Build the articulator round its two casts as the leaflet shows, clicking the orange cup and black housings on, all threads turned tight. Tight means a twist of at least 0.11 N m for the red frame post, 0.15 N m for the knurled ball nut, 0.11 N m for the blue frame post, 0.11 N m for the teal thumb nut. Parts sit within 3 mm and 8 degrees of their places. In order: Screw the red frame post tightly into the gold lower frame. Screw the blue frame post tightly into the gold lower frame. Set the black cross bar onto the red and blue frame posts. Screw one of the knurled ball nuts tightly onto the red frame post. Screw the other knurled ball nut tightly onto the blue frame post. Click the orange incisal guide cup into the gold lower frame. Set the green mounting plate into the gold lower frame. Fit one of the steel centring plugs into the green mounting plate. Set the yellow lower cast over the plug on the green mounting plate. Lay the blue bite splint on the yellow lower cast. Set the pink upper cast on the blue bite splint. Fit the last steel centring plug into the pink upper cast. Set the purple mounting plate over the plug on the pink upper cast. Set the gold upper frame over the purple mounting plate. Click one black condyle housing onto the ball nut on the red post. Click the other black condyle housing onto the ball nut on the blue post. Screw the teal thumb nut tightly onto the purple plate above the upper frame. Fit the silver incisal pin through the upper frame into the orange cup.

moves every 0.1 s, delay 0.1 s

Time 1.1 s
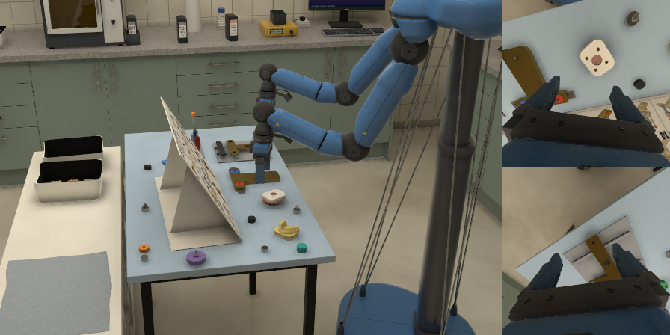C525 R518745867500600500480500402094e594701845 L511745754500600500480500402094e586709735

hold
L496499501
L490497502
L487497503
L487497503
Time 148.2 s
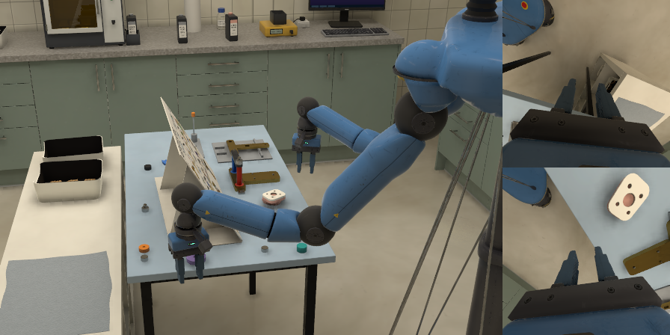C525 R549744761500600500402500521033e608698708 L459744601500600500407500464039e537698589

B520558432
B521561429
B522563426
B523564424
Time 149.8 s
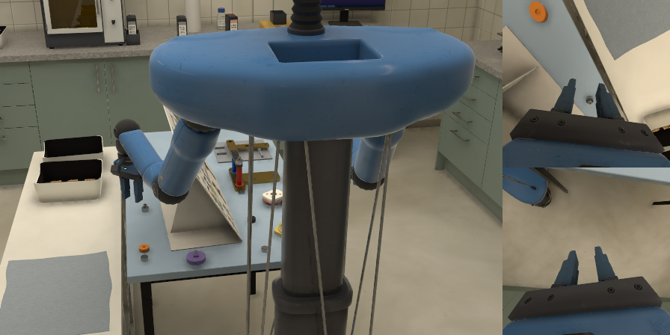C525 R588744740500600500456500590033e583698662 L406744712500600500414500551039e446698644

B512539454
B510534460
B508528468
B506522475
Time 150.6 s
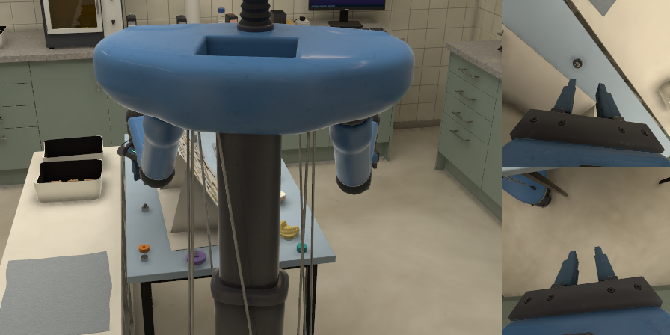C525 R593744732500600500476500597033e572699655 L410744742500600500426500567039e434698666

hold
hold
hold
hold
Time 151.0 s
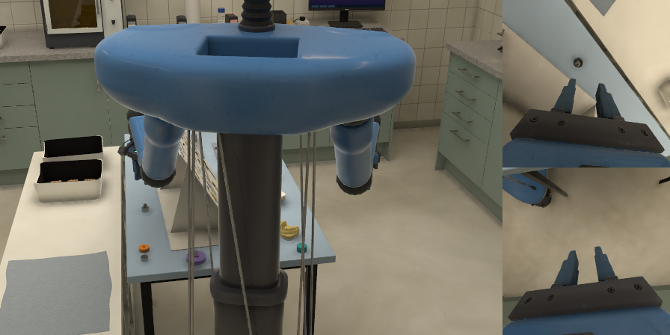C525 R594744731500600500475500597033e572698655 L410744741500600500426500567039e434698666

L500508496500502500500
L502515491500505500500
L502520487500506500500
L502523485500507500500
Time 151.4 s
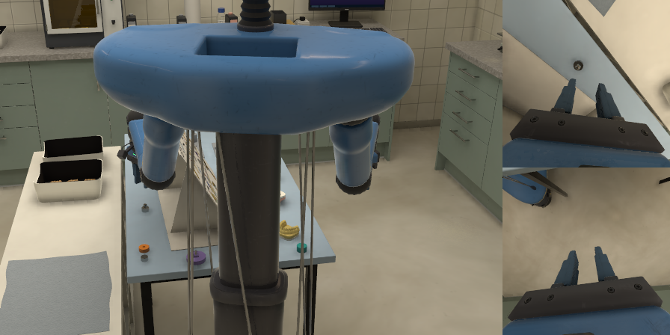C525 R593744732500600500475500597033e572698655 L410748739500600500429500571039e435701662

L502520487500506500500
L501514491500504500500
L501508496
L500502499500501500500
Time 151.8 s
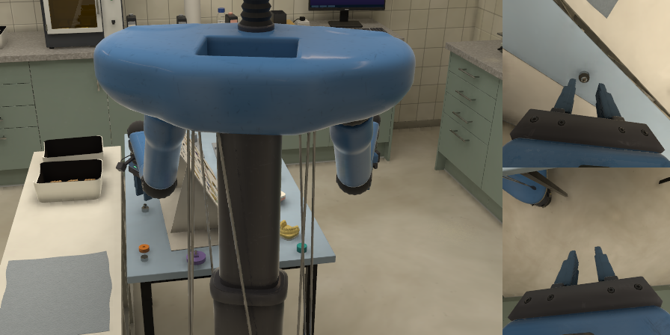C525 R593744731500600500475500597033e572698655 L411756734500600500435500576039e436704658

hold
hold
hold
hold
L500500500
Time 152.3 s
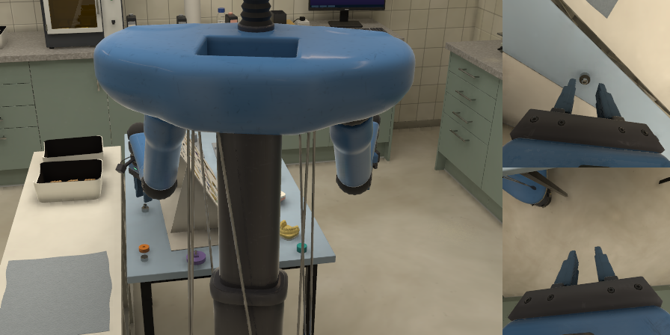C525 R593744731500600500475500597033e572698655 L411756734500600500435500576039e436704658

hold
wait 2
L501507498
L502514497500500499500
L501518498
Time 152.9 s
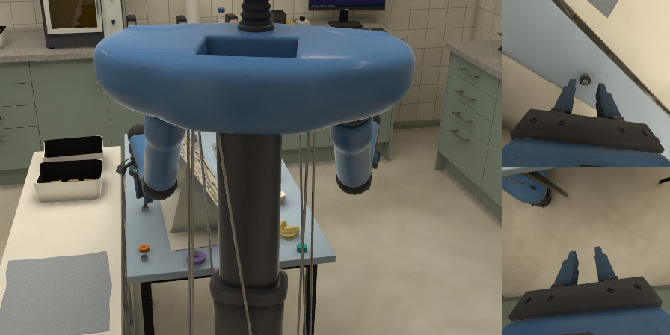C525 R593744731500600500475500597033e572698655 L412760733500600500435500576039e436704657

L500519499
L500516499
L500512499
L500506500
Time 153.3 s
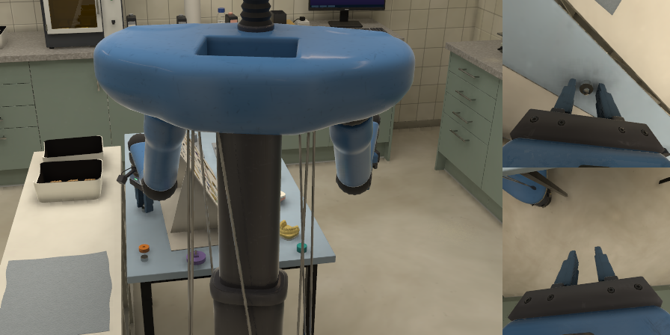C525 R593744731500600500475500597033e572698655 L411766733501600500435501576039e436704657

hold
hold
hold
L500500500500500500461
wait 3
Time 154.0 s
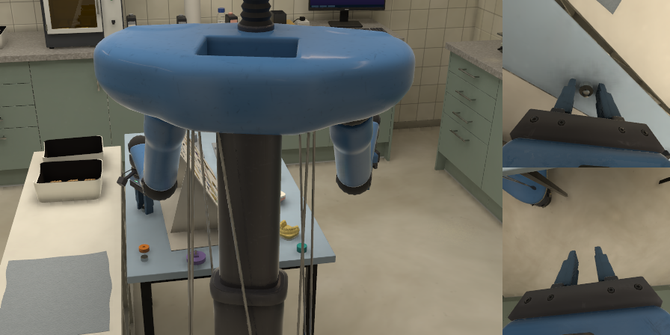C525 R593744731500600500475500597033e572698655 L411767733501600500435501576039e436704657

hold
hold
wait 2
L500491500
L499482499
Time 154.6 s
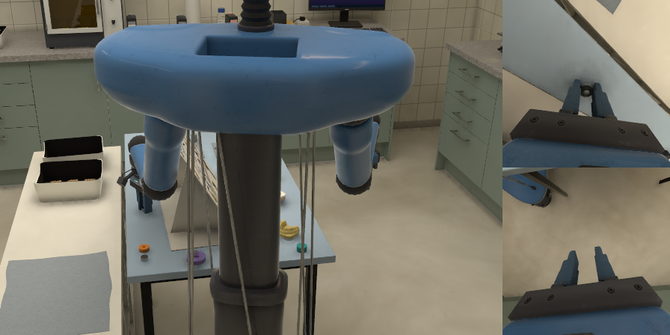C525 R593744731500600500475500597033e572698655 L411767733501600500435501576024e436704657

L497480494500498501500
L493483488500496500500
L486488481500494500500
L479493474500491500500
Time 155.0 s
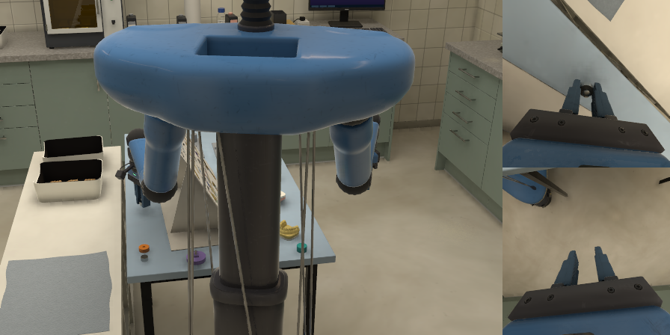C525 R593744731500600500475500597033e572698655 L409759730500600501432500574024e436706653

L474496466500488500500
L471497460500486500500
L469497457499485500500
L468496457499485500500
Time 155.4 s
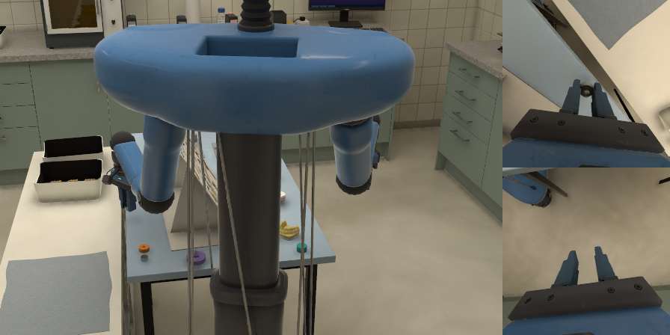C525 R593744731500600500475500597033e572698655 L397757714500600501419500559024e434710643

L468496457500485500500
L468496457500485500500
L467497457499485501500
L467496457499485501500
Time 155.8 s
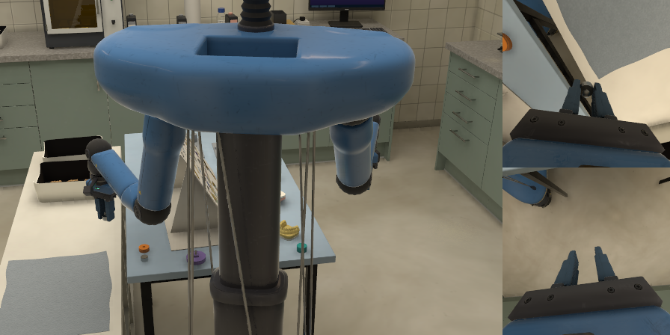C525 R593744731500600500475500597033e572698655 L382755695501600501408500539024e433712634

L468496457499485500500
L468496457499484500500
L468496456500484500500
L467496456500485500500
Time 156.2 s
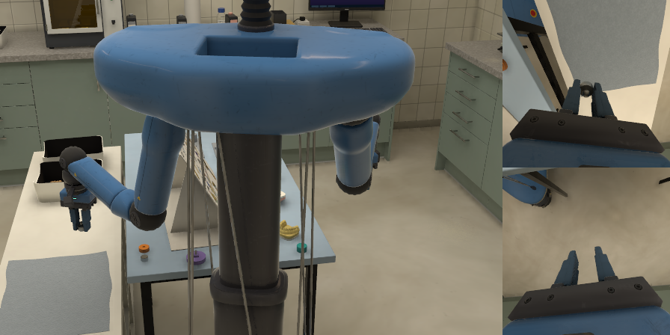C525 R593744731500600500475500597033e572698655 L370754678500600500402500519024e431712630

L467496457499485501500
L467496458499485501500
L468496458500485500500
L468496457500485500500
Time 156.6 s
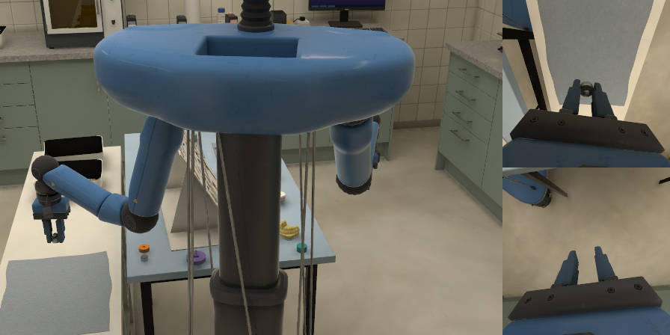C525 R593744731500600500475500597033e572698655 L355752659500600501400500495024e426712626

L469496459499486501500
L471497462499487500500
L475497468499489500500
L480497473499491501500
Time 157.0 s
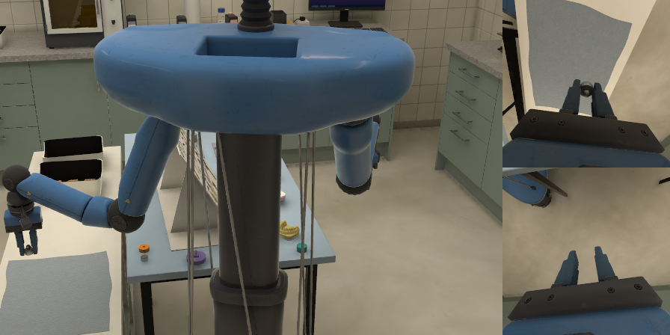C525 R593744731500600500475500597033e572698655 L340751639501600501404501471024e415708622

L486497480500493501500
L490498487500495500500
L495499493
hold
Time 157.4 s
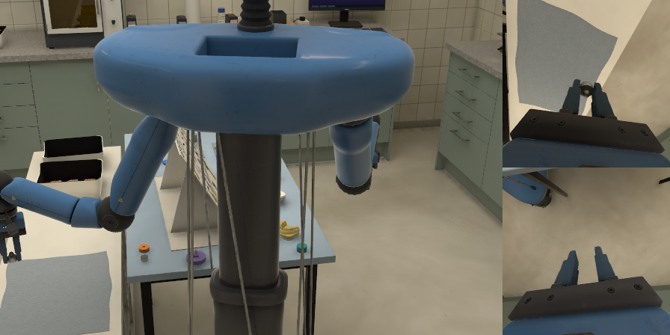C525 R593744731500600500475500597033e572698655 L334750631500600500407500462024e412707620

hold
hold
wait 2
B500497500
B500492501
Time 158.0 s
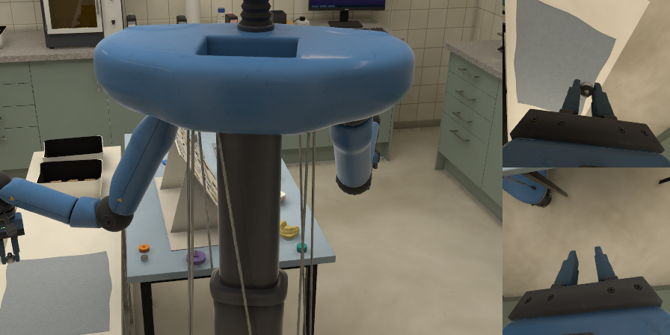C525 R593744731500600500475500597033e572698655 L334750631500600500407500463024e412707620

B499486502
B499480503
B499475503
B498470504
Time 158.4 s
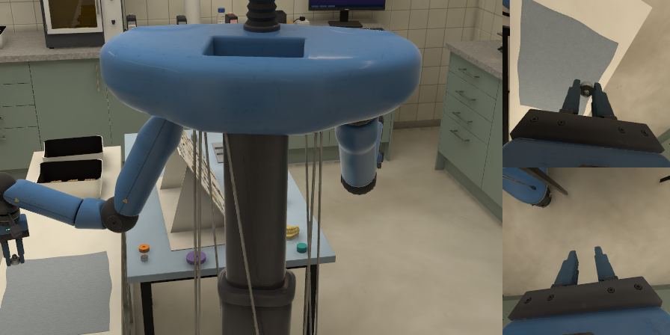C525 R599744731500600500475500597033e580698655 L340751629500600500408500462024e420707618

B498465505
B498461506
B498457506
B498452507
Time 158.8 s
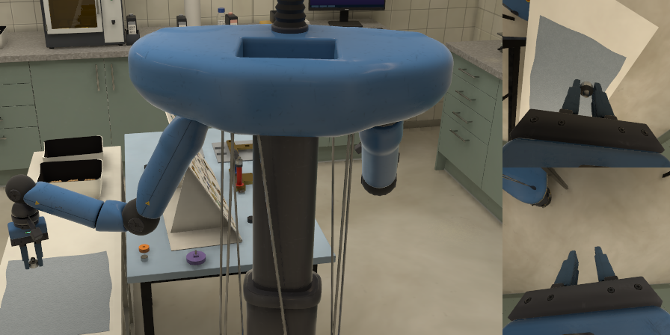C525 R613744730500600500473500596033e596698653 L356751623500600500408500460024e437707614

L501498500 B498449508
B498446508
B498443508
B497440509
